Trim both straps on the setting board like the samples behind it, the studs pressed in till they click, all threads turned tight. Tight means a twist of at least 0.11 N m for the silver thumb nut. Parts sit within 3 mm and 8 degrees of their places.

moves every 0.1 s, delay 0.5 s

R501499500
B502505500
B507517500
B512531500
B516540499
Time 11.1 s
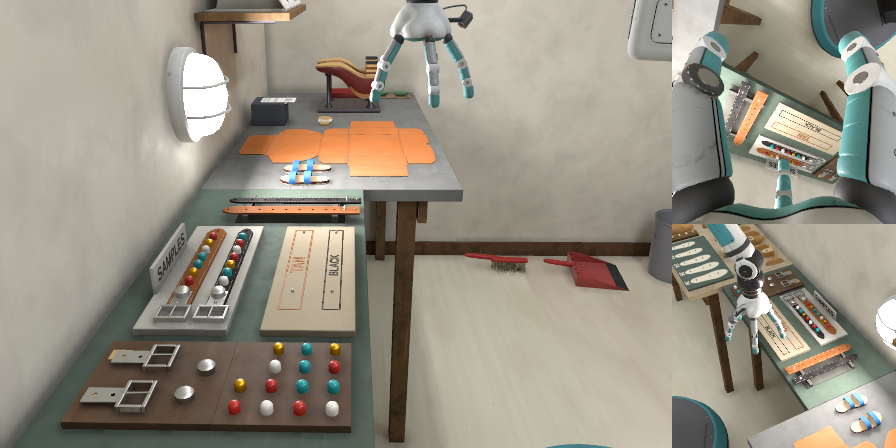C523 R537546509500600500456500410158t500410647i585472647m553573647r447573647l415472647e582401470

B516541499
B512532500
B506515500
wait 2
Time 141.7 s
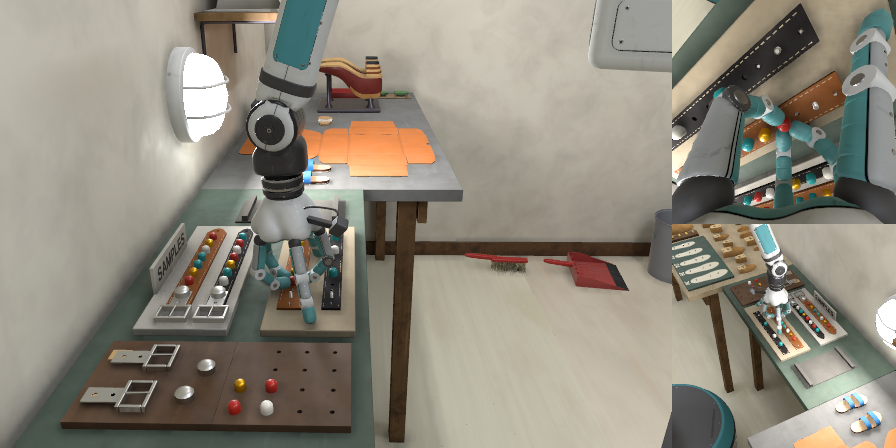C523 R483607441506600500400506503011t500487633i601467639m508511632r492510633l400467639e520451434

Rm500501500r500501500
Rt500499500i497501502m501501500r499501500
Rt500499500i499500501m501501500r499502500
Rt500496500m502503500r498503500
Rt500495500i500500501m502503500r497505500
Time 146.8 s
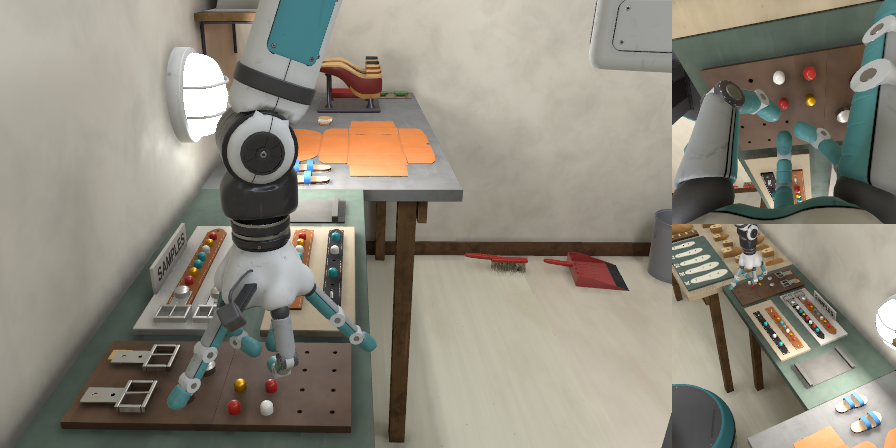C523 R480599382500600500457500590022t500480633i608465633m511515632r489515633l391465633e524445396

hold
hold
Rt500502500m499499500r501499500
Rt500505500m497496500r502496500
hold
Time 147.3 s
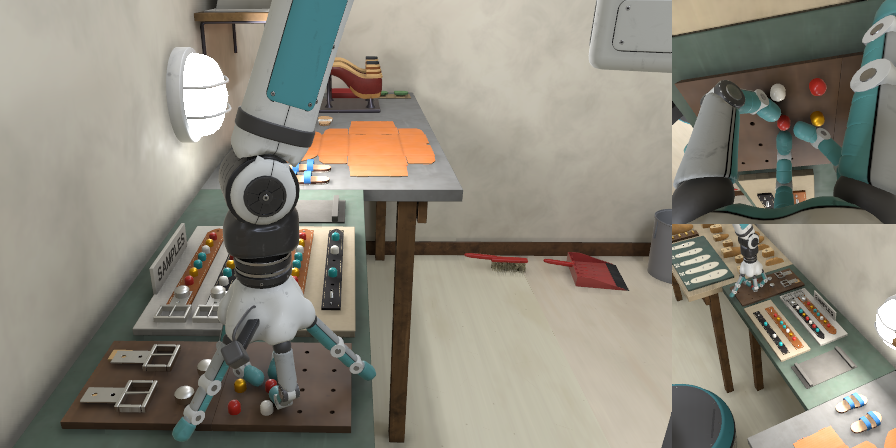C523 R480609382500600500457500590022t500481633i608465633m511515632r489515633l391465633e522454395

R501500501t500505500m497496500r502496500
Rt500505500m497496500r503496500
Rt500502500m497496500
Rm499500499r501500499
Rt500503497i503499497m498498497r502498497l497499498
Rt500505495i499500500m497497496r503497496l501500501
Ri496501503m497496496r503496496l504501503
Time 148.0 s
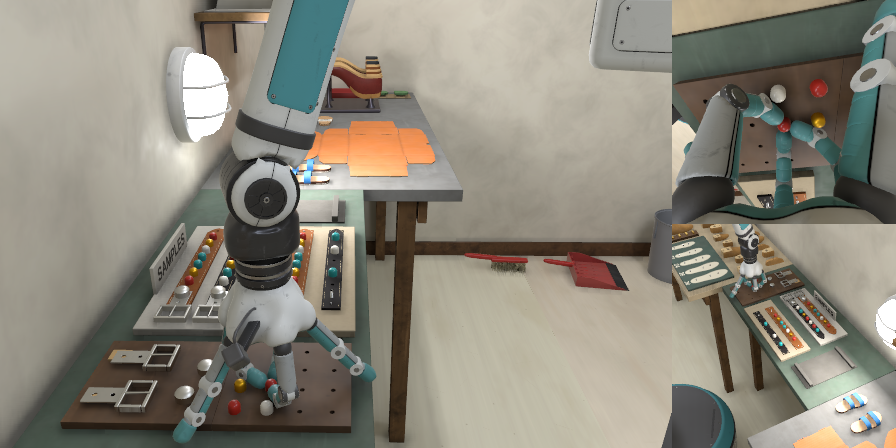C523 R480609382500600500457500590013t500486632i608465633m509511632r491512632l391465633e522454395

Rt500505497i495502504r503496497l506502505
R502495500i497501503m497496497l506502505
R502491500i498501501l506502505
R501486502
R501483504500499500500i498500501
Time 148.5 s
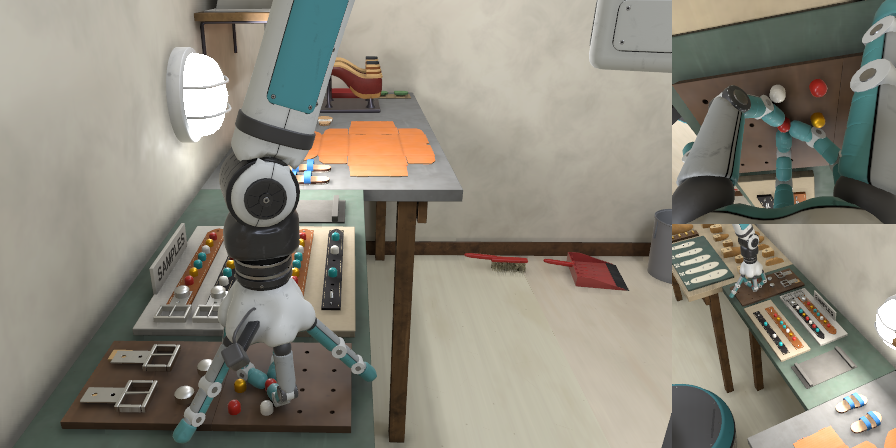C523 R480609382500600500457500590010t500487632i608465634m508511632r492511632l390465632e522454395

R503481509500498500500i495501503
R505483515500497500500i494502504
R506488522500494500500
R506493528500491500500
R508496536500487500500
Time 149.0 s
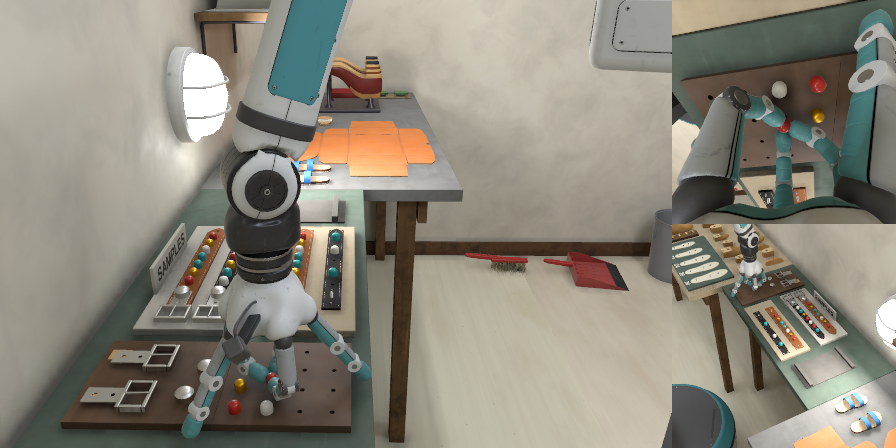C523 R481606382500600500457500590010t500488632i600468640m508510632r492511632l399467639e523451395

R510498544500484500500
R512499549501483500500
R512499550501482500500
R512499549500481500500
R512499550500482500500
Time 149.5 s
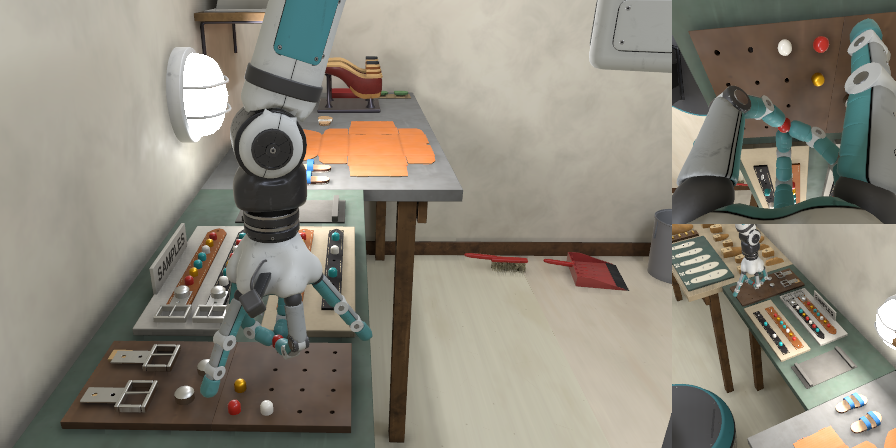C523 R482599391500600500448500586010t500488632i594469643m508510632r492511632l400467640e524443402

R512499550501482500500
R512499550501481500500
R512499550501481500500
R512499550500482500500
R512499550500482499500
